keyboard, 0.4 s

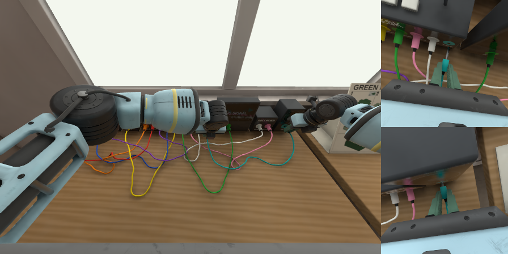R 466 443 416, 0 92 38, 100 0 0, 13. L 76 442 388, 0 91 42, 100 0 0, 13. Base. Head 0 46. Camera 502, 0 71 70, 100 0 0

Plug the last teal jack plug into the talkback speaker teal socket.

R> r1 w15 x13 L> x13 B 0 0 -0.1
